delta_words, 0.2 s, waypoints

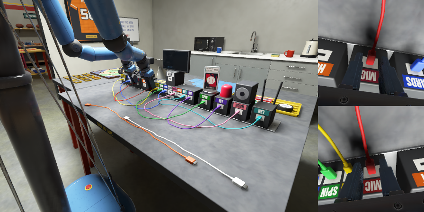R -53 314 1093, 28 92 26, -71 1 70, 30. L -185 306 1222, 27 92 28, -72 0 70, 30. Base. Camera 377, 0 39 92, 100 1 0

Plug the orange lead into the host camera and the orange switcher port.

R left 2 up 23 near 11 cw 1 close 1 L left 18 up 22 near 11 ccw 5 B500500500
